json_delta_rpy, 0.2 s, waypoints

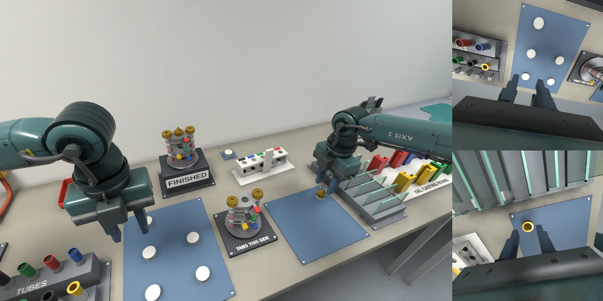R 549 -290 52, 0 0 -100, -94 -35 0, 36. L 338 172 157, 0 0 -100, 35 -94 0, 36. Base. Head 0 37. Camera 116 -1 504, 80 0 -60, -1 -100 0

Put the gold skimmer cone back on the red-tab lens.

{"right": {"position": {"x": 0.1, "y": 0.3, "z": 0.9}, "rotation": {"roll": 0.0, "pitch": -0.1, "yaw": -0.1}}, "left": {"position": {"x": -0.5, "y": 0.2, "z": -0.6}}, "base": {"forward": 0.2, "left": 0.3, "turn_left": 0.0}}
